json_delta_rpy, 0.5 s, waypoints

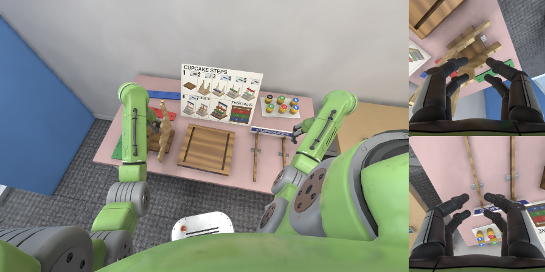R 375 -496 199, 0 0 -100, 55 84 0, 26, tips 18 -21 146, 18 21 147, -18 21 147, -18 -21 147. L 534 162 217, 12 9 -99, -56 83 0, 30, tips 18 23 146, 18 -23 147, -18 -23 147, -18 23 147. Base. Camera 97 -12 895, 47 -8 -88, -17 -98 0

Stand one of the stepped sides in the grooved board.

{"right": {"position": {"x": 0.3, "y": -0.2, "z": 0.0}, "index": {"index_x": 0.0, "index_y": 0.3, "index_z": 0.1}, "middle": {"middle_x": 0.0, "middle_y": 0.3, "middle_z": 0.1}, "ring": {"ring_x": 0.0, "ring_y": -0.3, "ring_z": 0.1}}, "left": {"position": {"x": 25.1, "y": -34.6, "z": -13.6}, "rotation": {"roll": 1.0, "pitch": -2.0, "yaw": -34.1}, "thumb": {"thumb_x": 0.0, "thumb_y": 0.1, "thumb_z": 0.0}, "index": {"index_x": 0.0, "index_y": -0.3, "index_z": -0.3}, "middle": {"middle_x": 0.0, "middle_y": -0.3, "middle_z": -0.3}, "ring": {"ring_x": 0.0, "ring_y": 0.3, "ring_z": -0.3}}}
